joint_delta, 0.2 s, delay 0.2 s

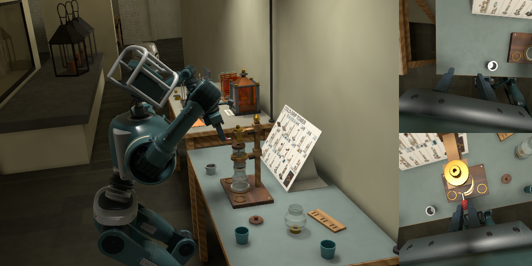R joints 140 13 -105 111 118 -74 89, 355 10 272, 30 -1 -95, 1 -100 1, 12. L joints 133 91 -97 121 102 -108 23, 332 403 269, 25 -3 -97, -16 -99 -1, 52. Torso joints 251. Base. Camera 49 -1575 897, 12 93 -35, 99 -16 -7

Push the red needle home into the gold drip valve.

R494496498492493506499488 B500500500
